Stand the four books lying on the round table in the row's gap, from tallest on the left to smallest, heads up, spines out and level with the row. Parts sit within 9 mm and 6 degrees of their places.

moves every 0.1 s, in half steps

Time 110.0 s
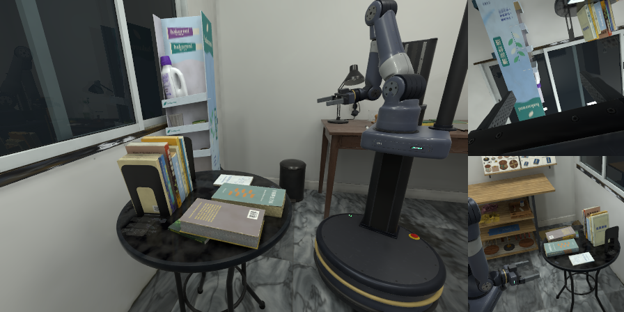C518 R608522519401516502499505400110e665428523

R499500498
B502501499
B506504496
B513508491
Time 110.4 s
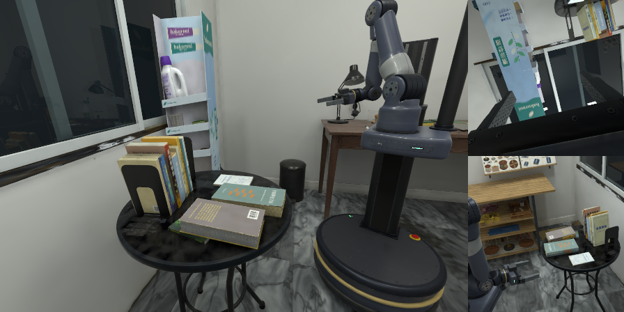C518 R608522518401516502498505400110e665428522

B520513486
B526516482
B531519479
B537523476
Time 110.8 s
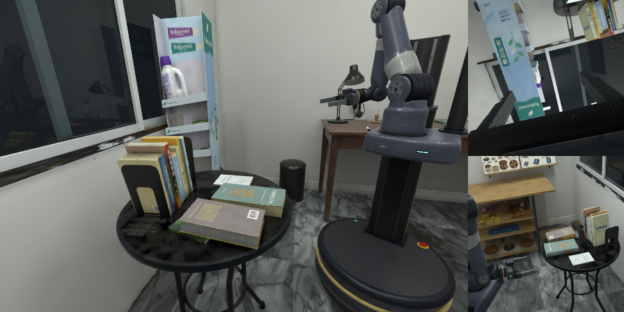C518 R607522508402516508493505400110e664428510

B542526472
B547529468
B552531465
B555533463
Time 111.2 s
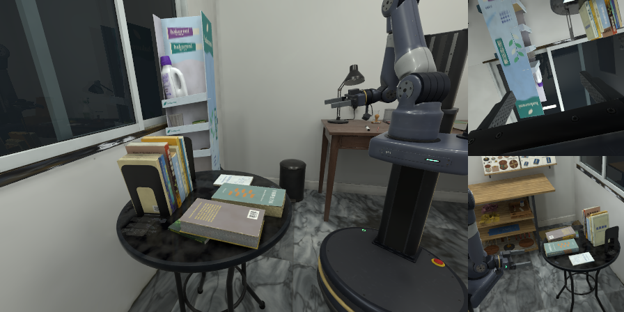C518 R604522491403516518483505402110e661428489

B557534461
B560535459
B561536459
B562537458
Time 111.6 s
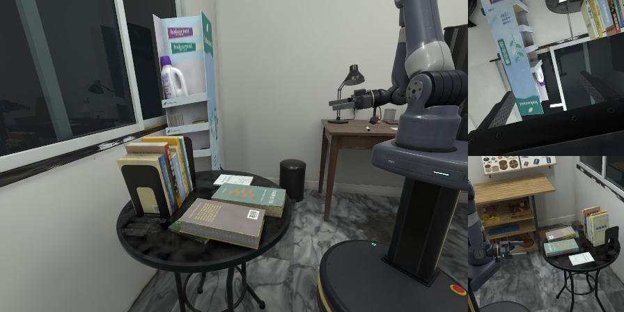C518 R598522471406516530471505404110e655428462

B561536459
B561536459
B560536460
B556534462
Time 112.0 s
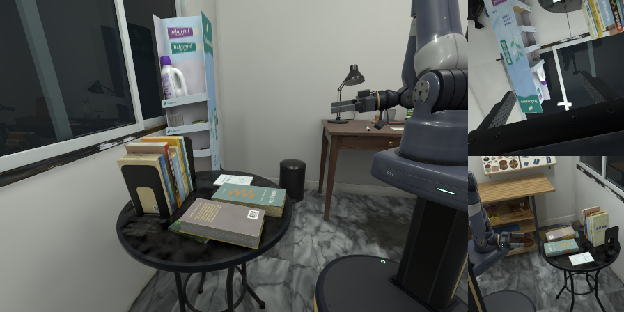C518 R590522452410516541459505409110e645428436

B553532464
B550530467
B546528469
B540524472
